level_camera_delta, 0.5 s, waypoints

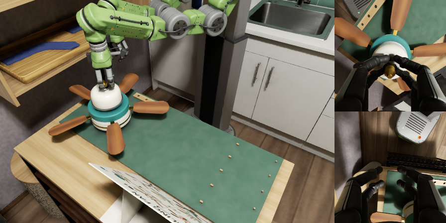R -268 649 1085, 0 100 0, 89 0 -45, 31, tips 18 -24 146, 18 23 146, -18 23 146, -18 -23 146. L -246 570 763, 0 100 1, 16 1 -99, 7, tips 18 13 144, 18 -9 143, -18 -19 146, -18 18 147. Base. Camera 786, -2 69 72, 100 3 0

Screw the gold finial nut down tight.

R500500500500500500499t500500500i500500500m500500500r500500500 L491499482499635501493t500497499i500504498m500516493r500483493 B500501500
